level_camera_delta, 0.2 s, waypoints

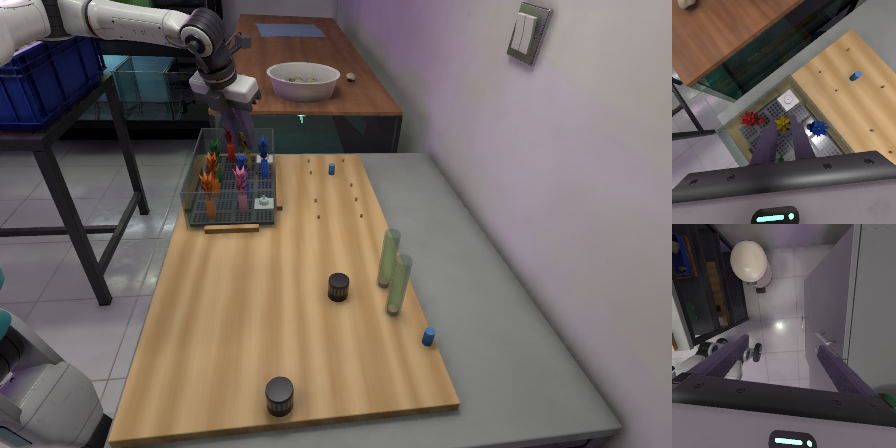R -99 254 -208, 0 100 0, -8 0 -100, 128. L -183 386 827, 14 92 35, 93 0 -38, 22. Base. Camera 486, 4 59 80, 100 -6 0

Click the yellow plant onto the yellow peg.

R501499501500500500500 L500501500498499500511 B500500500
